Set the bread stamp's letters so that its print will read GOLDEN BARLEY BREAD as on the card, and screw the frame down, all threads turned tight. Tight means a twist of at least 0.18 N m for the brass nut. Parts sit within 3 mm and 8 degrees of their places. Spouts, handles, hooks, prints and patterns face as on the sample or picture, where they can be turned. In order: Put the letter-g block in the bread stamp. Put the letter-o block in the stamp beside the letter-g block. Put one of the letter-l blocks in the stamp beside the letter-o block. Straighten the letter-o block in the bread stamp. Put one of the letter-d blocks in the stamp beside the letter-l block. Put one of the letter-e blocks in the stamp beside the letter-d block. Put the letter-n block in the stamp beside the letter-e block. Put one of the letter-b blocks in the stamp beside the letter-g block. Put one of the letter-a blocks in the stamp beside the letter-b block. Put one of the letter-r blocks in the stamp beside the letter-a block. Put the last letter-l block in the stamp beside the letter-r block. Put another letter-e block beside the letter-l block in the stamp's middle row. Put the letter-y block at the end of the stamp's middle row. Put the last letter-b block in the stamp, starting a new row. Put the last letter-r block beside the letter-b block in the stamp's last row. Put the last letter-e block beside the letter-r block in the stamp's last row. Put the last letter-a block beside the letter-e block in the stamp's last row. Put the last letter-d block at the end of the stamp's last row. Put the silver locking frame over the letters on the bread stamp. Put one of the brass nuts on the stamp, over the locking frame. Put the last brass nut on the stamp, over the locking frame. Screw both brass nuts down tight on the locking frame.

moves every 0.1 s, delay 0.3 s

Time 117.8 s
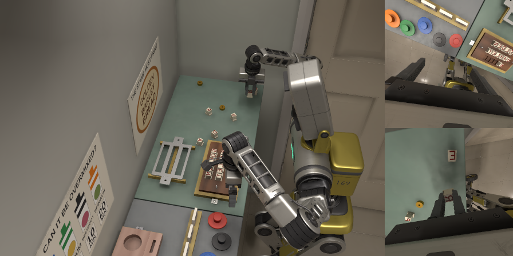C546 R562829624500600500600500501019e627802641 L531789463500600500503500600110e571754407

R490501457499460500500
R490501458500461500500
R490500458500461500500
R490500457499461499500
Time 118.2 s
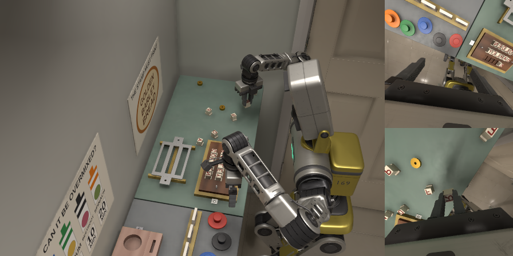C546 R557829605500600500581500558019e614798643 L531789463500600500503500600110e571754407

R490500457499461499500e457486491
R490500458500461500500
R490499458500461501500
R490500457499461500500
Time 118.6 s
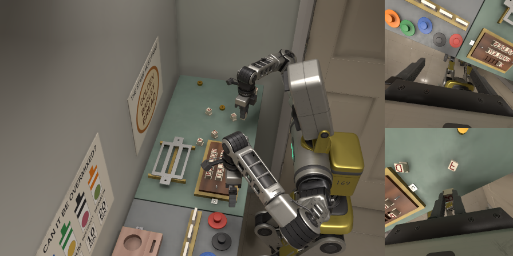C546 R552829587501600500534500594019e595793641 L531789463500600500503500600110e571754407

R489500457499461500500
R490500458499461500500
R490500458500461500500
R490500458500461500500
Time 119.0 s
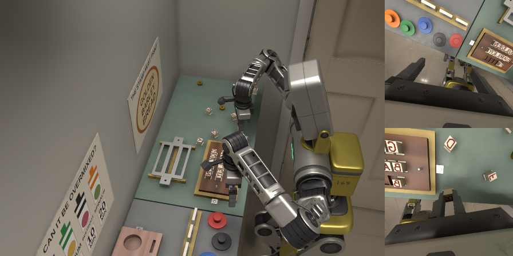C546 R547829568500600500475500597019e574789633 L531789463500600500503500600110e571754407

R490500457499461500500e466495465
R490500458499461500500
R491501462500465501500
R492503468500470500500
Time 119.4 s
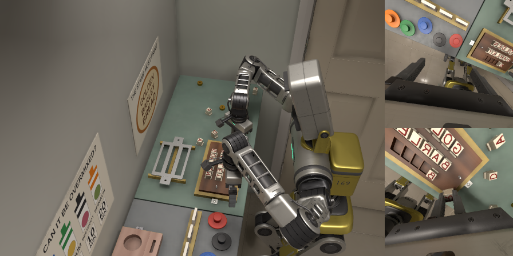C546 R542829549500600500425500566019e557787619 L531789463500600500503500600110e571754407

R495504478499479500500
R497505487499487500500
R498504494500494501500
hold
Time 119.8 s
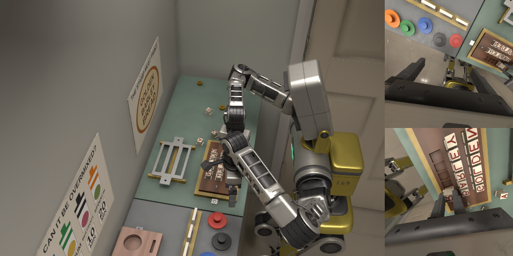C546 R539830535500600500404500526019e547788606 L531789463500600500503500600110e571754407

R500500500500500500500
hold
R500501500
R501507500
R501513501
R500514501
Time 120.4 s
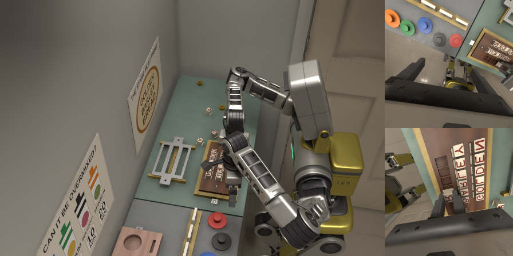C546 R538831534500600500402500521019e546789604 L531789463500600500503500600110e571754407

R500512500
R500509500
R500507500
R500505500
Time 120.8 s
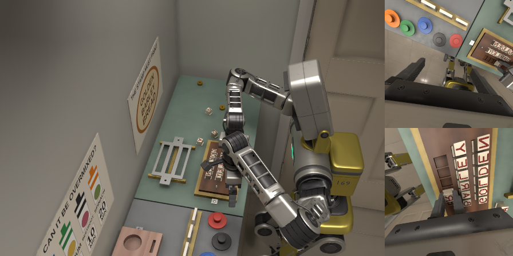C546 R538836534500600500402500521019e546792605 L531789463500600500503500600110e571754407

R500504500500500500510
R500502500500500500507
R500499500
R500489500
